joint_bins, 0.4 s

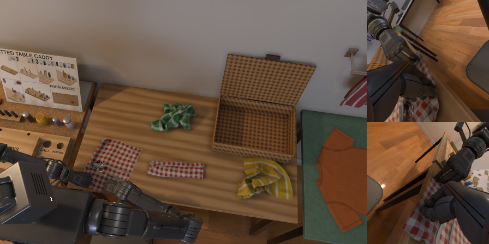R joints 9 52 -67 132 24 -47 -12, 247 -69 14, 17 -2 -99, 15 99 1, 0, tips 13 40 104, 18 45 106, 4 38 105, -11 38 102, -23 40 92. L joints 61 48 -118 127 31 -30 0, 261 62 14, 16 -3 -99, 15 99 0, 0, tips 12 -36 106, 18 -44 106, 4 -41 107, -11 -39 103, -23 -40 92. Torso joints 765. Base. Camera -51 -435 1420, 45 6 -89, 15 -99 1

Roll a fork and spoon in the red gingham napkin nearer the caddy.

144 131 130 131 165 118 126 0 129 130 127 127 127 127 128 128 128 128 128 128 128 128 128 167 121 108 132 176 138 122 0 126 141 136 129 121 132 128 124 131 128 128 128 128 128 128 127 128 128 128
